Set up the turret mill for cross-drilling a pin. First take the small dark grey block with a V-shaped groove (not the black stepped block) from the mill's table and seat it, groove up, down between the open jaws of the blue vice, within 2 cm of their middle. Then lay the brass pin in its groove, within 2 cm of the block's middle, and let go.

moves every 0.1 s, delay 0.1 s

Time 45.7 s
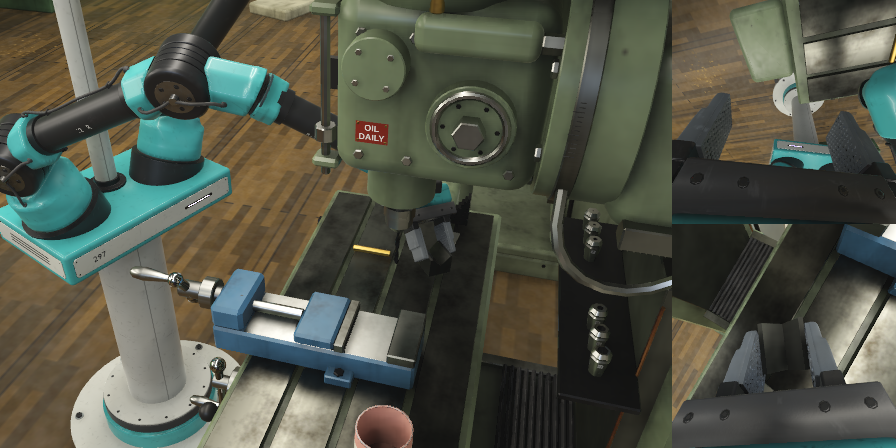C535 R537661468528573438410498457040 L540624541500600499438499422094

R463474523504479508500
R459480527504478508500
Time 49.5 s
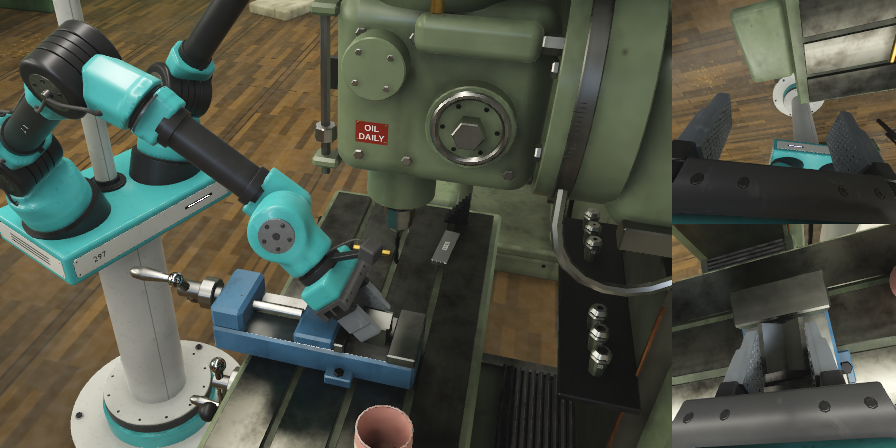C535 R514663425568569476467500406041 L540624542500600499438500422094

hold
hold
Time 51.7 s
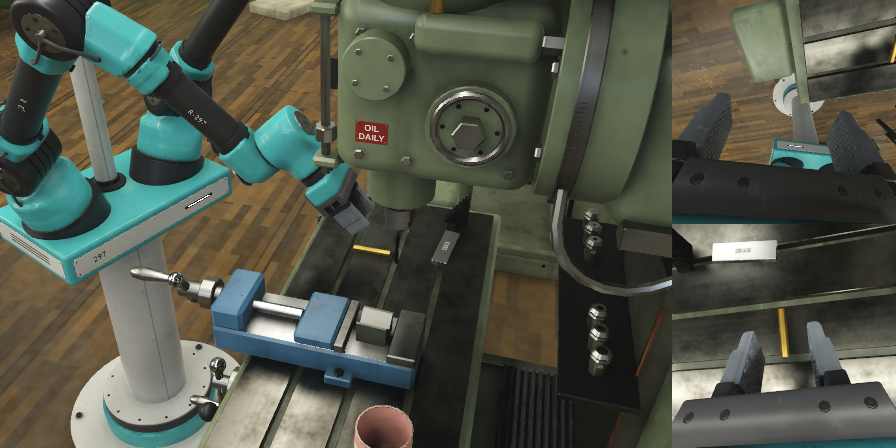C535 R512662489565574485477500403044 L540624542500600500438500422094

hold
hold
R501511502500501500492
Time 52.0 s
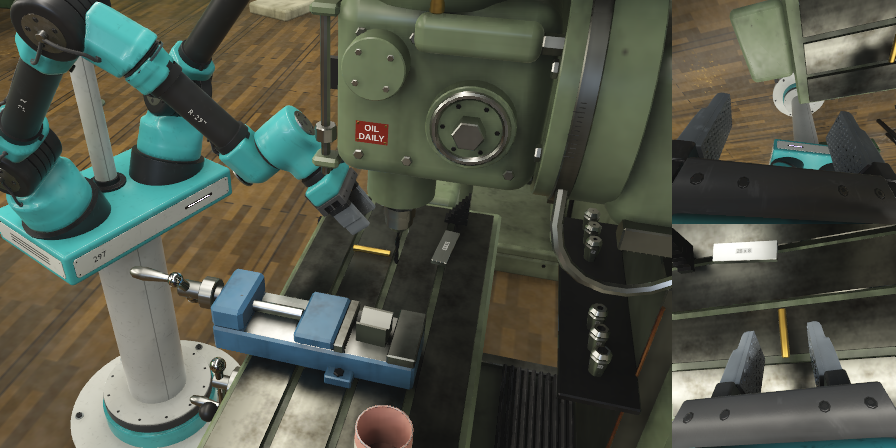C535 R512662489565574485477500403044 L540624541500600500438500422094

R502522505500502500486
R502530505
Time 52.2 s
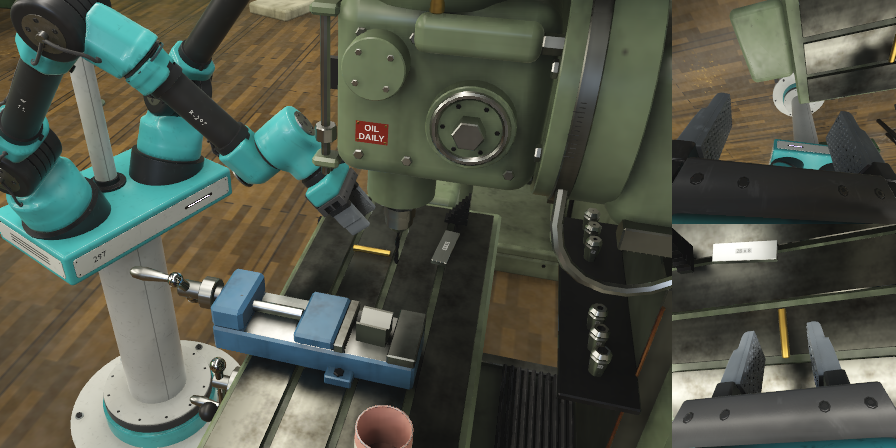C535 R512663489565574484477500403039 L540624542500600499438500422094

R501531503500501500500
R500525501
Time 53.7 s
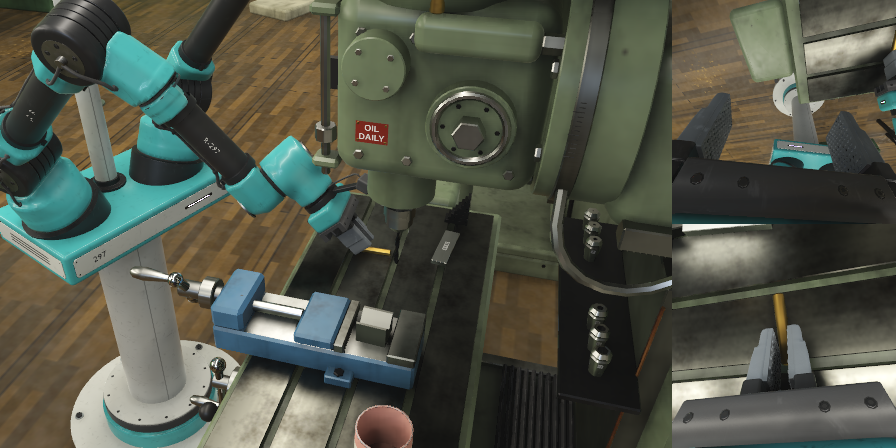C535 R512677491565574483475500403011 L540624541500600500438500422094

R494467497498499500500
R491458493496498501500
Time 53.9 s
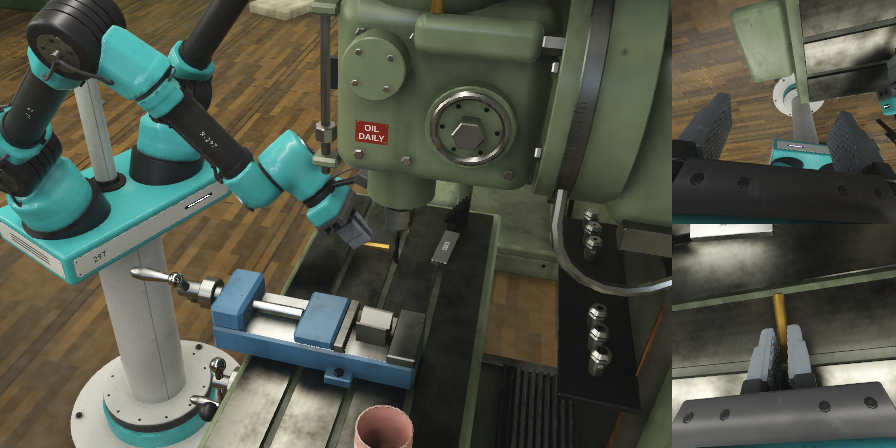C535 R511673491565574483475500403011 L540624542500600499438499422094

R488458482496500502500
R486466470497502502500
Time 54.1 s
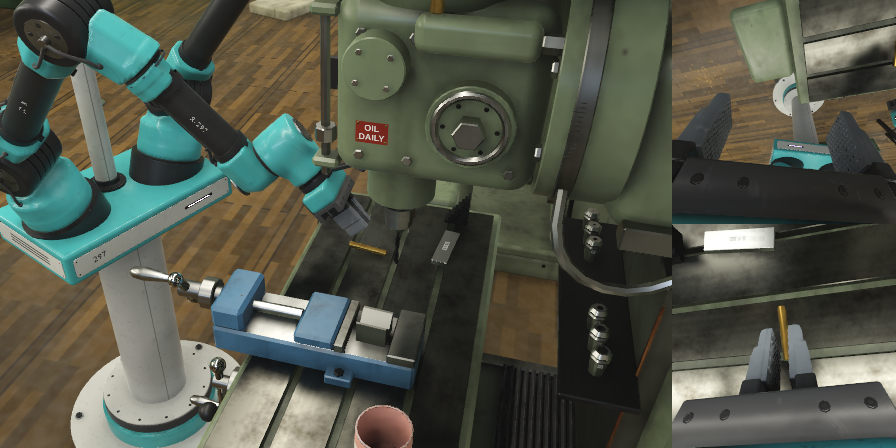C535 R510663489565574482476497403010 L540624542500600499438499422094

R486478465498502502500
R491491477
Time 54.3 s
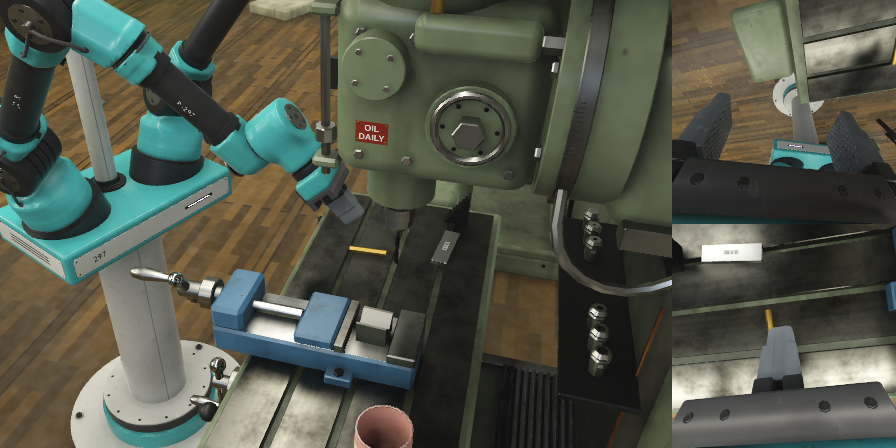C535 R507656483564575480475495403000 L540624542500600499438499422094

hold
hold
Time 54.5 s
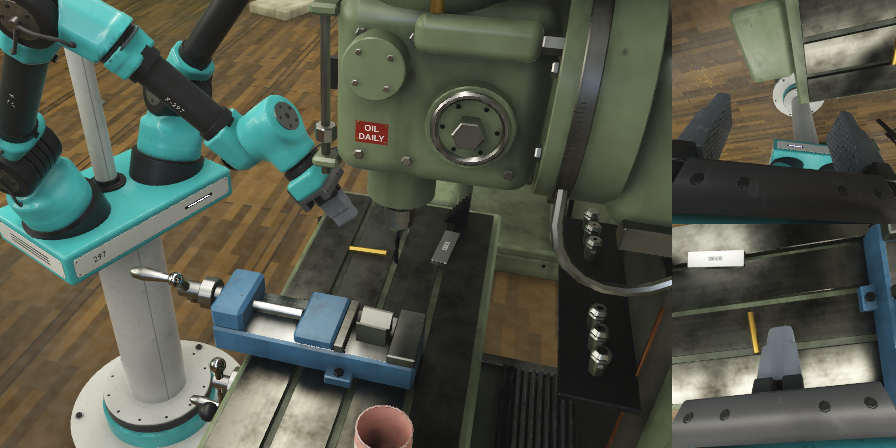C535 R504653477563575479475494403000 L540624541500600499438499422094

hold
R502506505501499500534 L500500500
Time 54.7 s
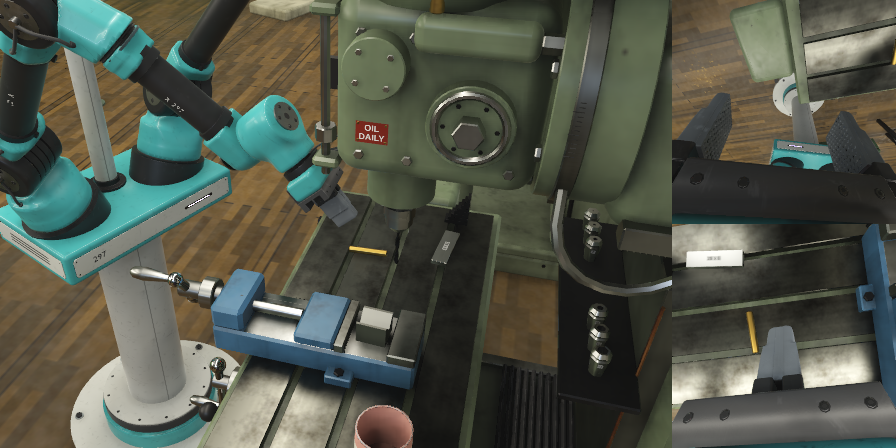C535 R504653477563575479474494403000 L540624542500600499438499422094

R505514511502499499500
R509522518502499499500
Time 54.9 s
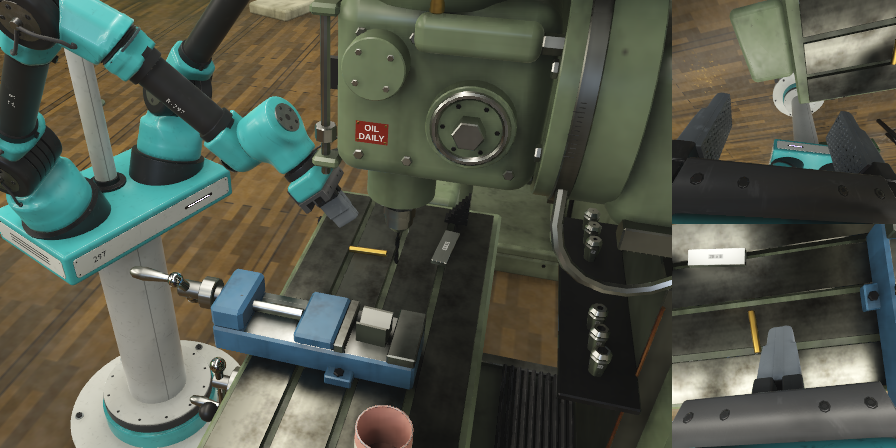C535 R505655479563575480475495403002 L540624542500600499438500422094

R511528522502498499526
R512532523503497498500
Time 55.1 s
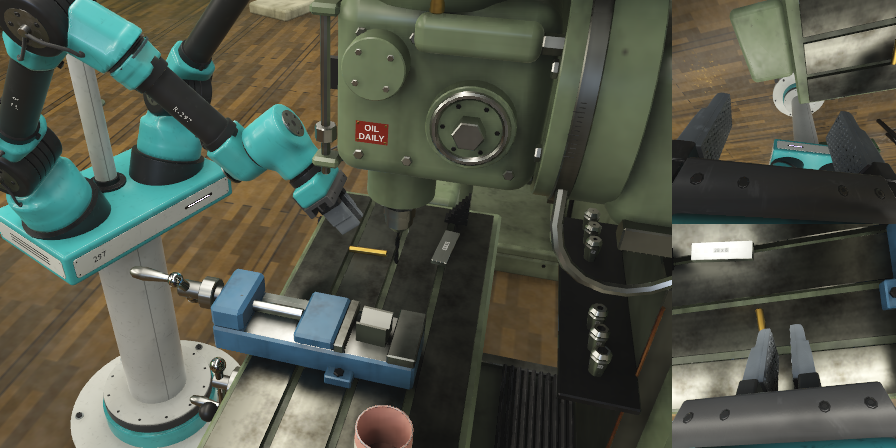C535 R507661483564575481476496403020 L540624542500600500438500422094

R510532520503497498506
R506528513
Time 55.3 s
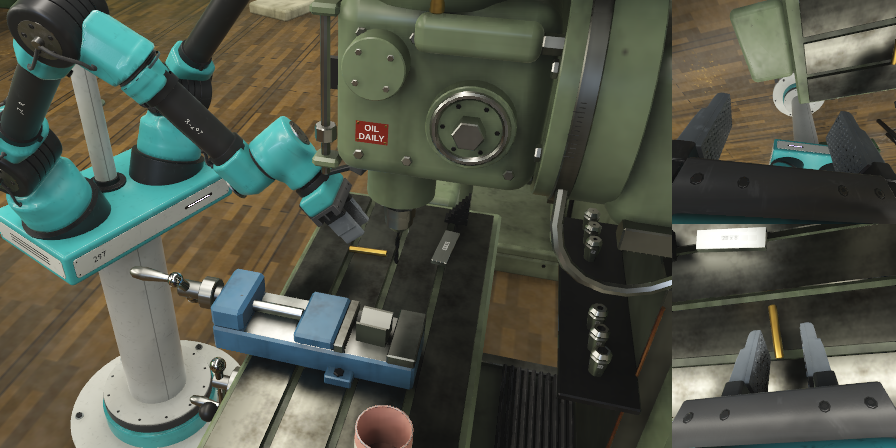C535 R510668488565574484478499402031 L540624542500600500438500422094

R502523504
R501517500
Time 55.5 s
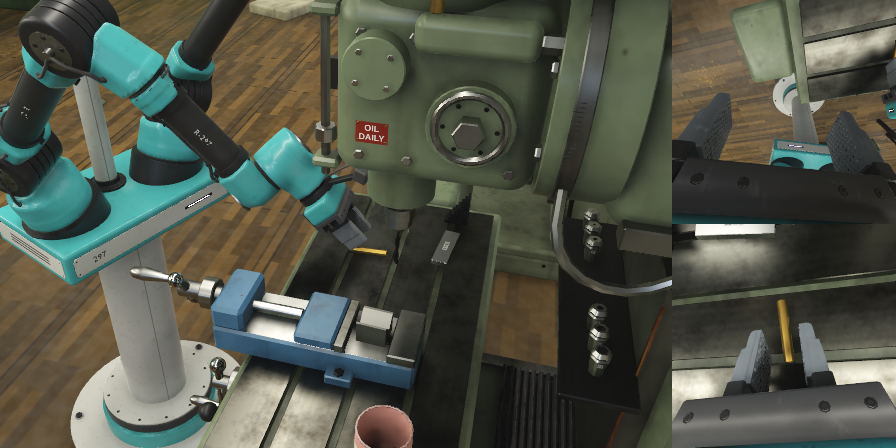C535 R510673490565574485479499402031 L540624542500600500438500422094

R500510500
hold
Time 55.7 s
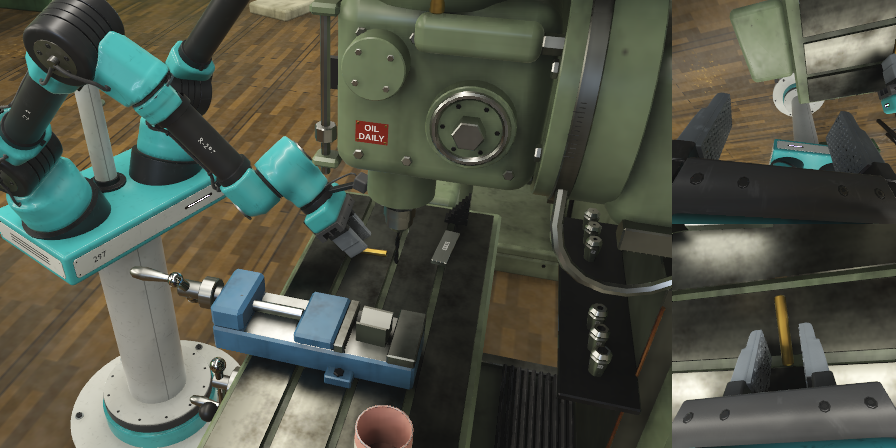C535 R511677490565574485479500402031 L540624542500600499438500422094

R500501500
hold
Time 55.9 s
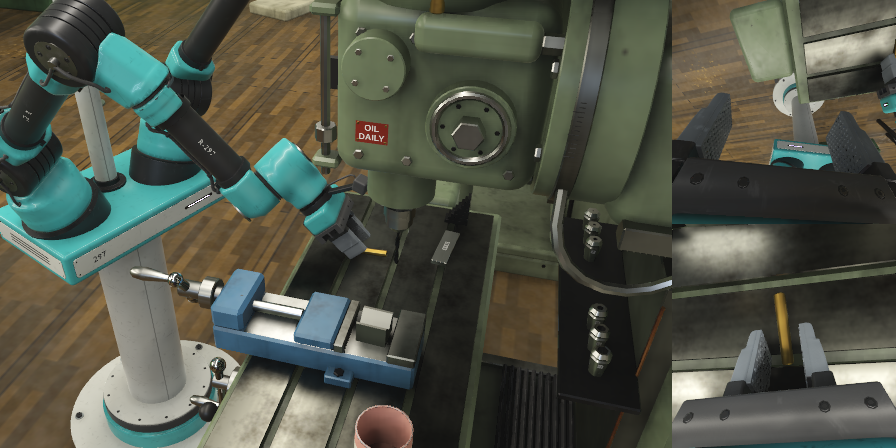C535 R510677490565574486479500402031 L540624542500600500438500422094

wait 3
R501501500
hold
hold
R501501500500500500469
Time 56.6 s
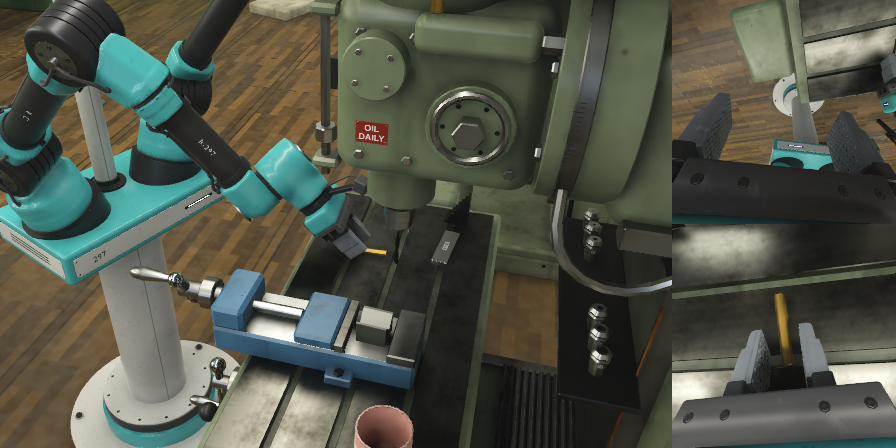C535 R510677490565574486479500402031 L540624542500600499438500422094

hold
hold
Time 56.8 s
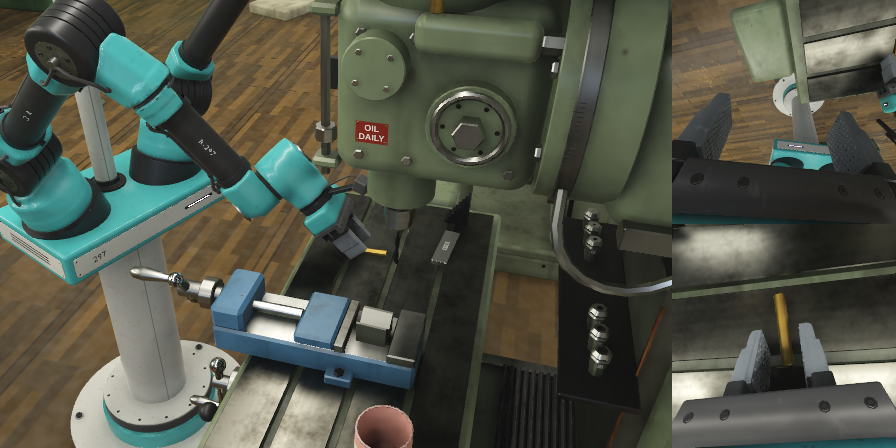C535 R510677490565574485479499402023 L540624542500600499438500422094

hold
hold
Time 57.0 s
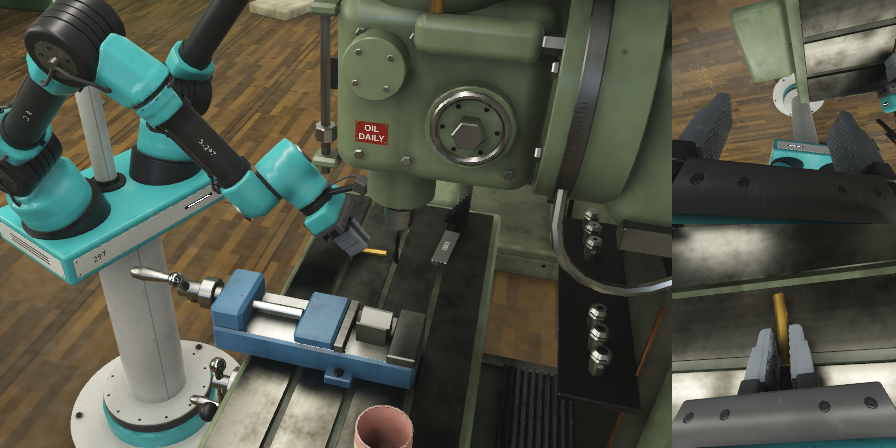C535 R510677490565574485479499402012 L540624542500600499438500422094

hold
R500495500
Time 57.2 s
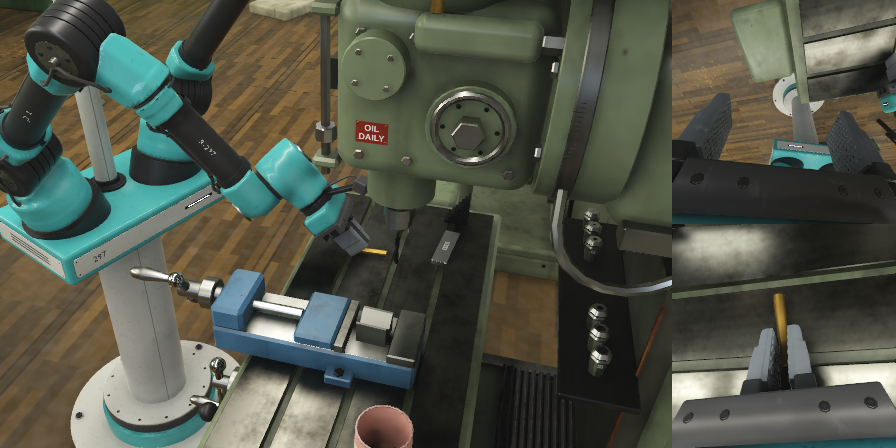C535 R510677490565574485479499402011 L540624542500600499438500422094

R499486500
R496473498
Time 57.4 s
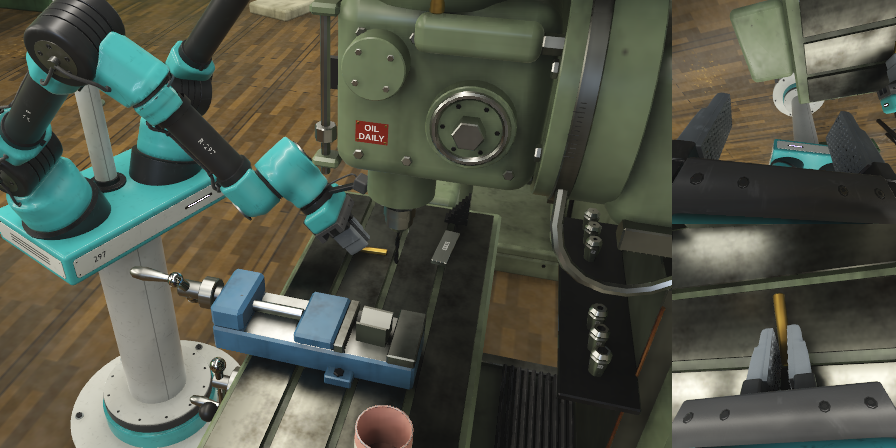C535 R510675490565574486479500402011 L540624542500600500438500422094

R493462496
R490457489500501500500
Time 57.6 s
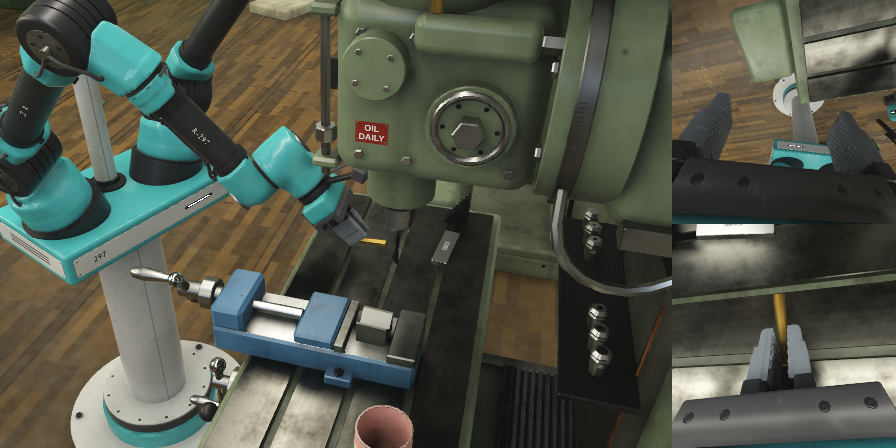C535 R509669490565574486479500402011 L540624542500600500438499422094

R489461478500502500500
R488470466500502500500
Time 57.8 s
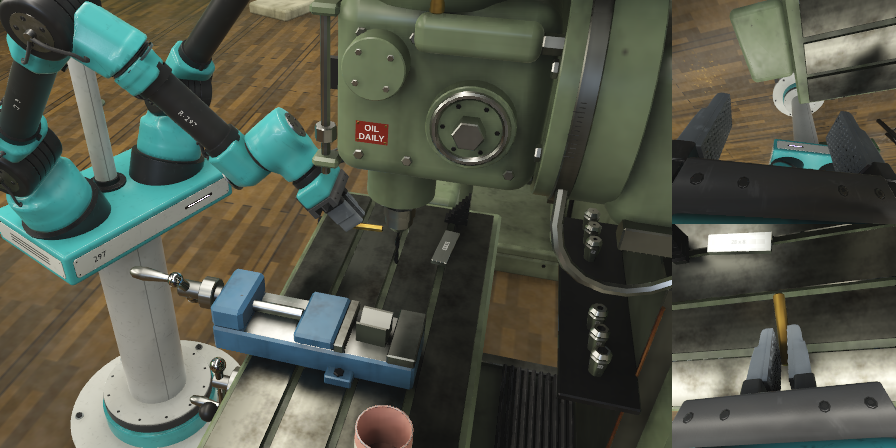C535 R507658485565574485478500402011 L540624542500600499438499422094

R487480457500502500500
R486489452500503500500
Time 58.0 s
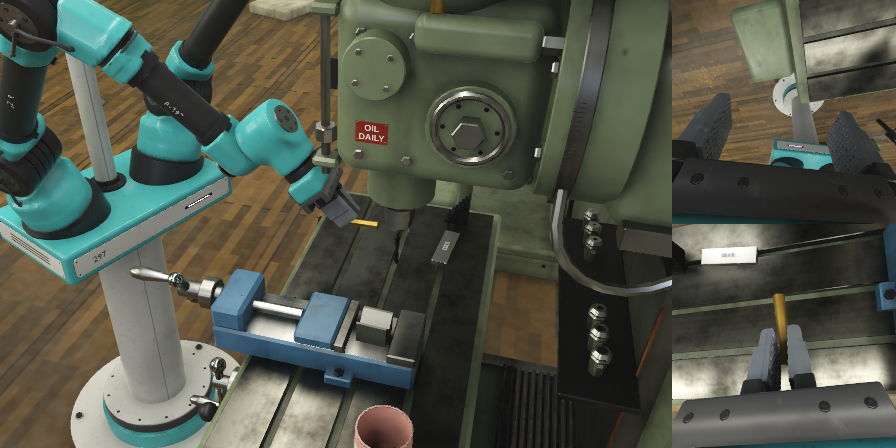C535 R504654478565574485477500403011 L540624542500600499438499422094

R486495450499503500500
R486498449499503500500
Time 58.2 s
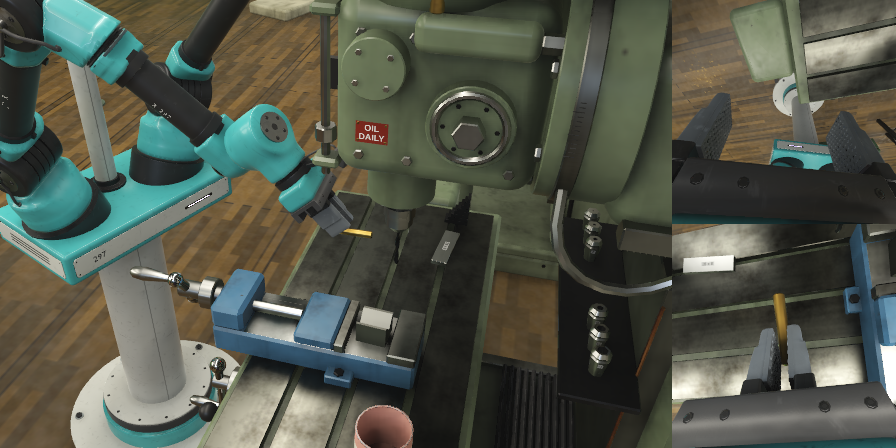C535 R501652468565574484475500403011 L540624542500600499438499422094

R487499449500503500500
R492500451500503501500
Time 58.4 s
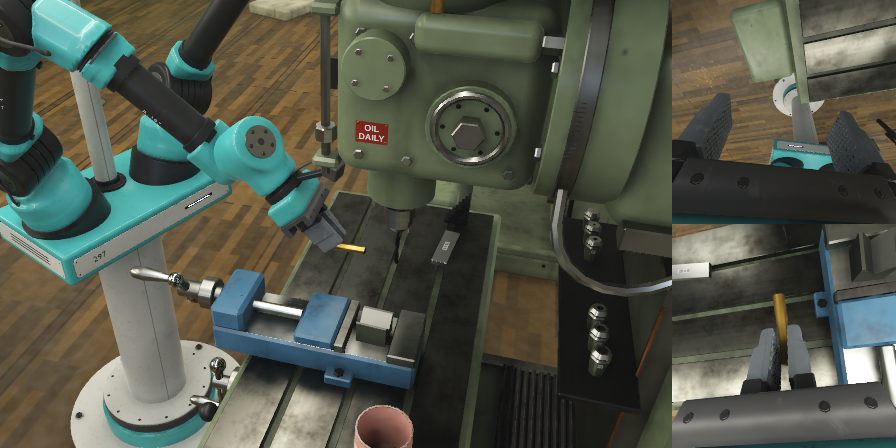C535 R498652457565574482473500404011 L540624542500600499438499422094

R499501455499503501500
R505502459499503501500
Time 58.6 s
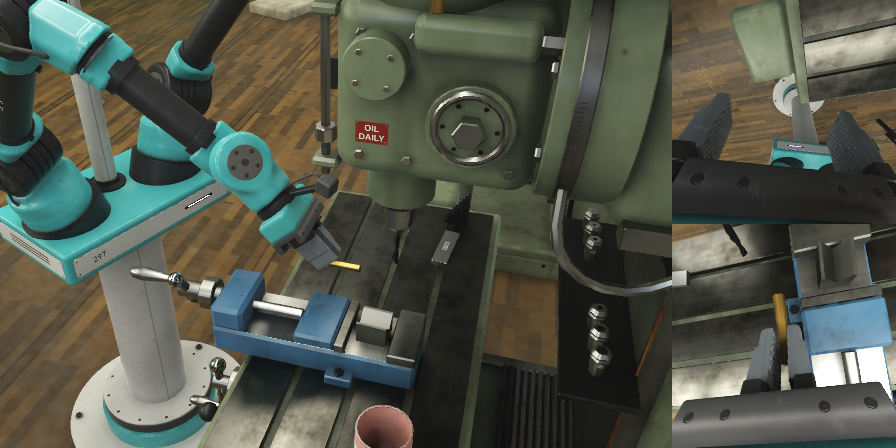C535 R497652446564574481471500404011 L540624542500600499438499422094

R514504461500503500500
R522505466500503500500
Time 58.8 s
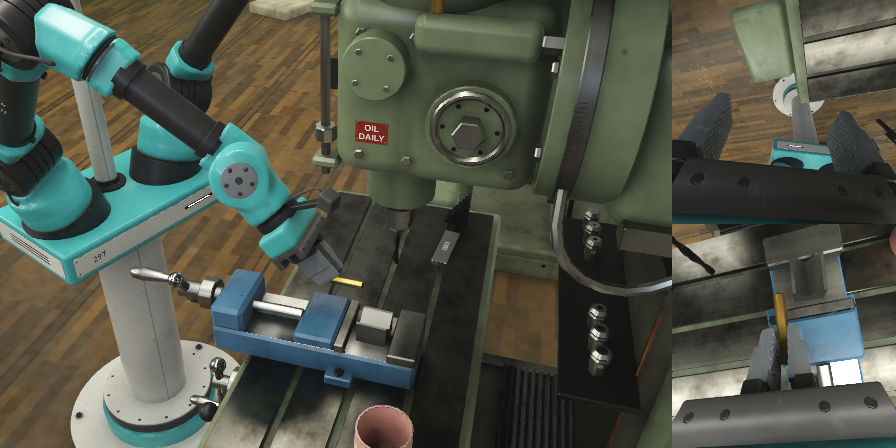C535 R498653437564574479469500405011 L540624542500600499438500422094

R522504475
R517502485
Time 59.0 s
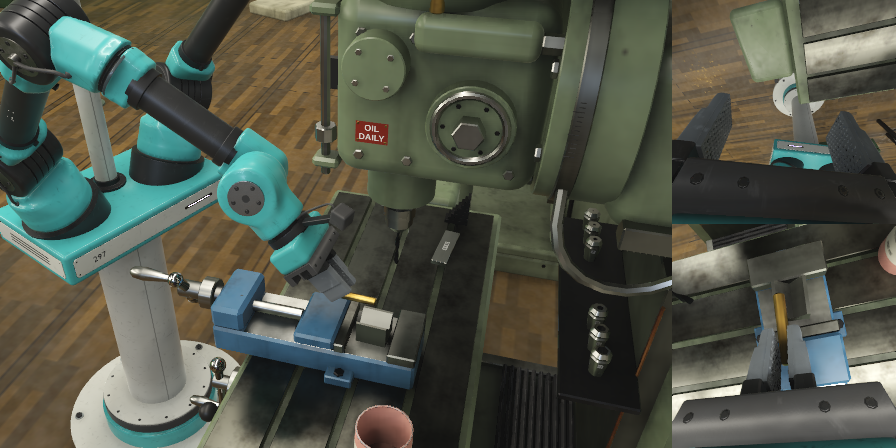C535 R503654431563574478467500405011 L540624542500600499438500422094

R510501493
hold
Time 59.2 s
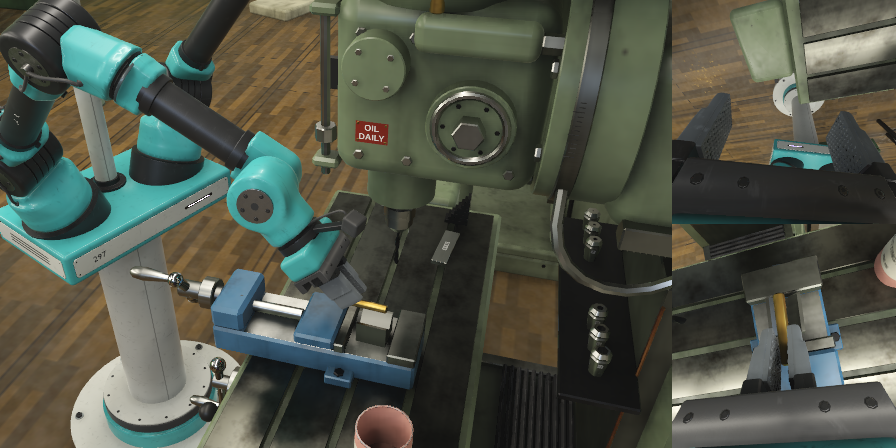C535 R506654428563574478467500406011 L540624542500600500438500422094

hold
R500500500
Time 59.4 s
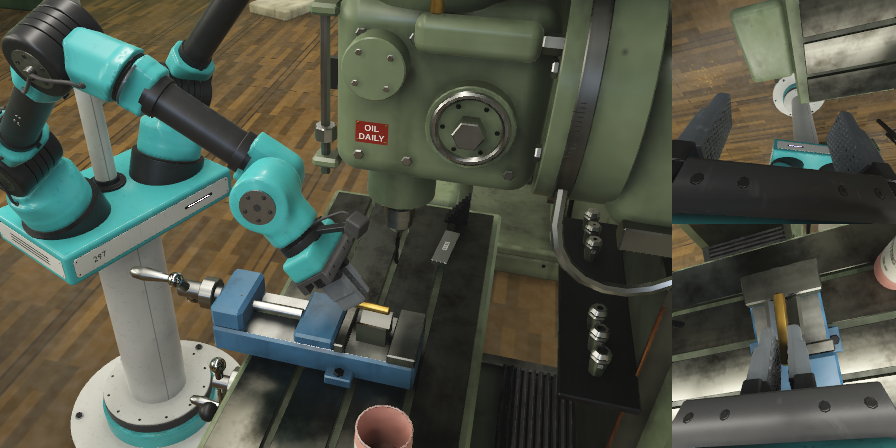C535 R506654428563574478467500406011 L540624542500600500438500422094

hold
R500502500
R502508499
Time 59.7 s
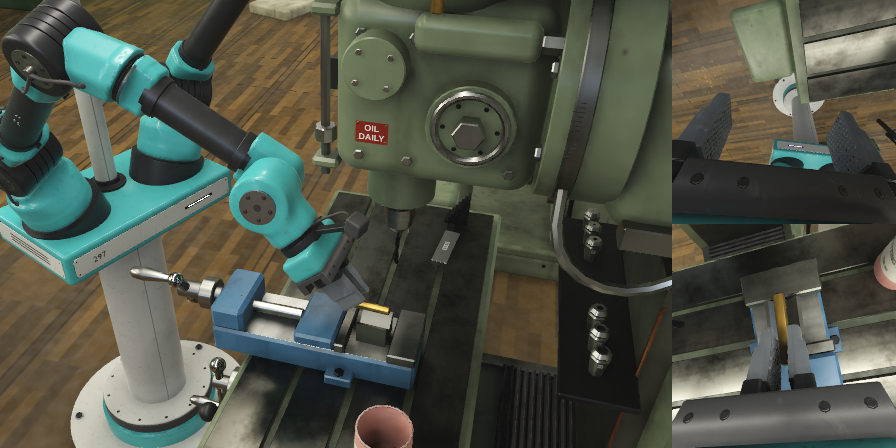C535 R506654428563574478467500406011 L540624542500600500438500422094

R504514498
R503515499500501500500
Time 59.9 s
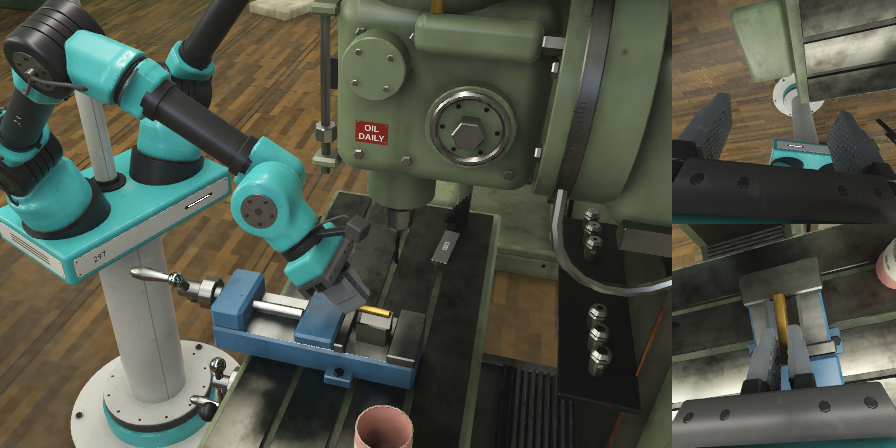C535 R507657428563574478467500406011 L540624542500600499438500422094

R501511500
R500506500
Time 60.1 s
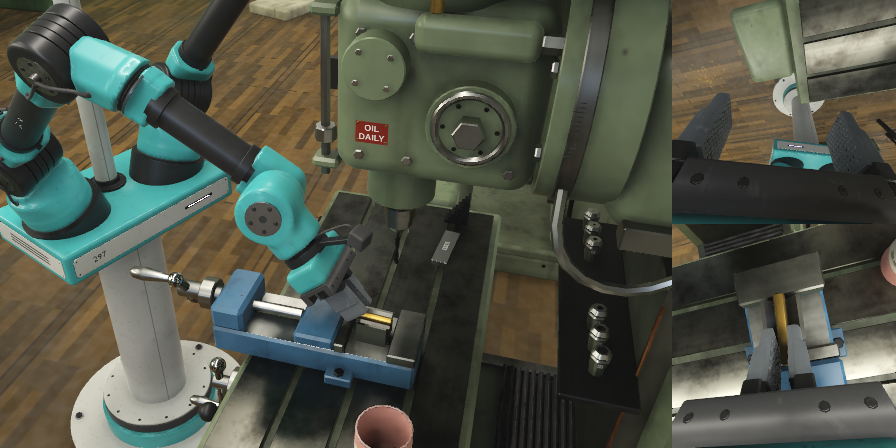C535 R508660428563574477466500406011 L540624542500600499438500422094

hold
hold
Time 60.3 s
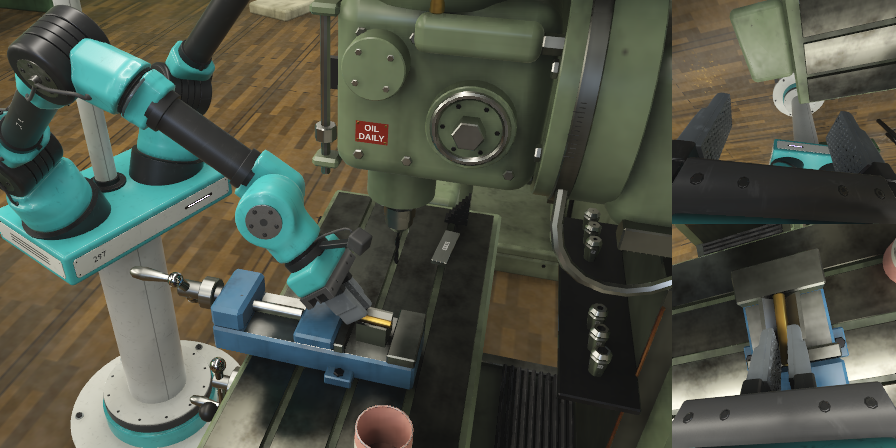C535 R507661427563574477466500406011 L540624542500600499438500422094

R500500500500500500520
hold
hold
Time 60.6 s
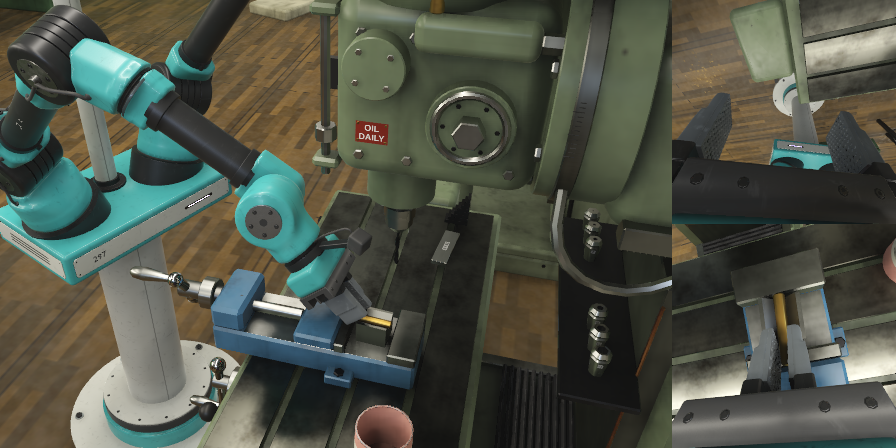C535 R507661427563574477466500406014 L540624542500600499438500422094

hold
hold
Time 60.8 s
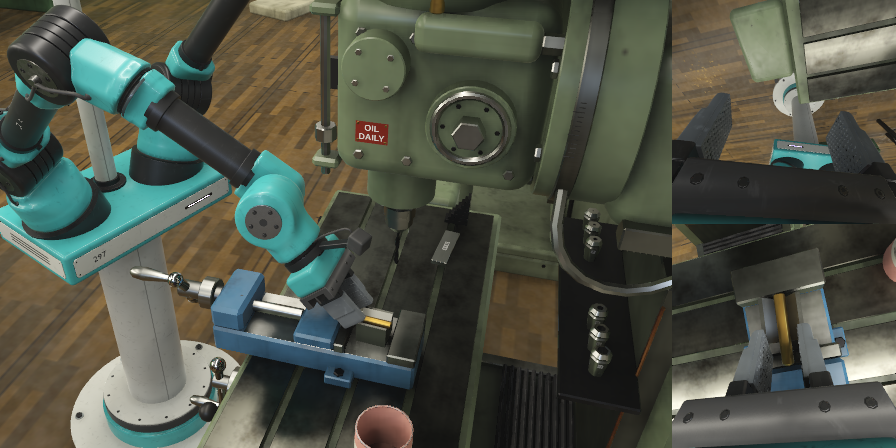C535 R507661427563574477466500406031 L540624542500600500438500422094

R496494501
R489484502
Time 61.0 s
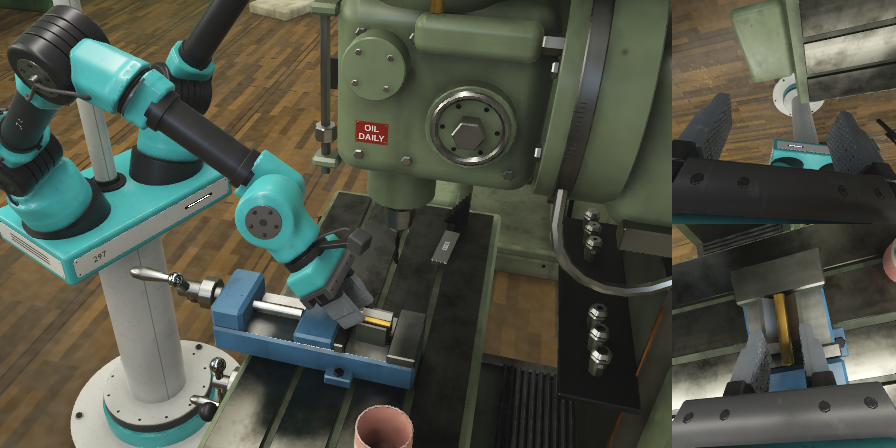C535 R507661427563574477466500406031 L540624542500600500438500422094

R478475500500501500500
R466470496500504500500
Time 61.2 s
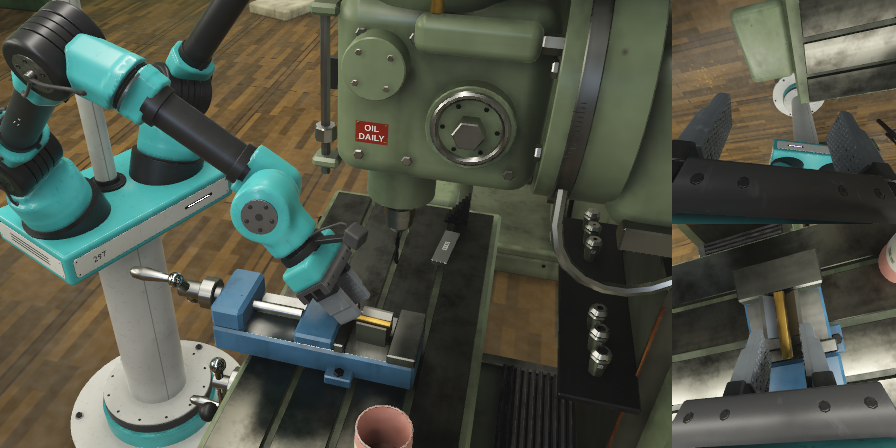C535 R505657428563574477466500406031 L540624542500600499438499422094

R462471494500505499500
R467477495500504499500
